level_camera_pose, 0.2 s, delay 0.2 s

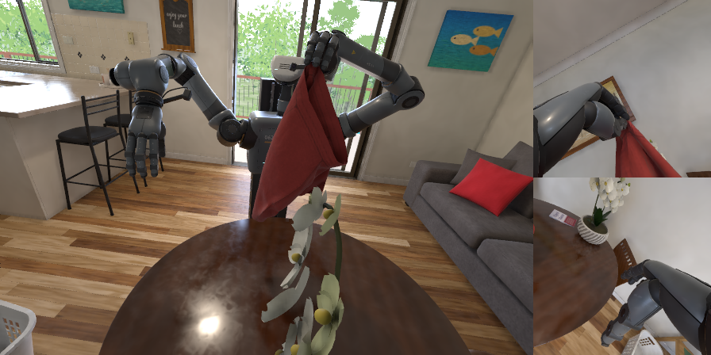R -259 261 560, 0 100 0, 12 0 -99, 96, tips 17 -13 122, 29 106 124, 6 107 125, -18 107 121. L 99 8 584, -29 45 -84, 5 89 46, 0, tips 15 -47 120, 24 -56 124, 6 -56 124, -13 -50 121. Camera 1327, 4 45 89, 100 -9 0
R435565390500600500512500401096t500500500i500500500m500500500r500500500 L525502396471545416505589546000t500500500i500500500m500500500r500500500

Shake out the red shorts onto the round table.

L522502398454526415515596522000t505478488i498519491m500508496
